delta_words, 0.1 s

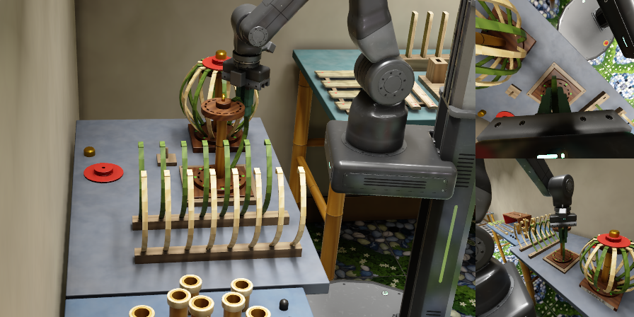R 59 800 1793, 1 100 0, 82 -1 -57, 10. Base. Camera 1742, 3 46 89, 100 -5 0

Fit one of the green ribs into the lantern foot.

R right 0 tipaway 0 open 15 B500500500
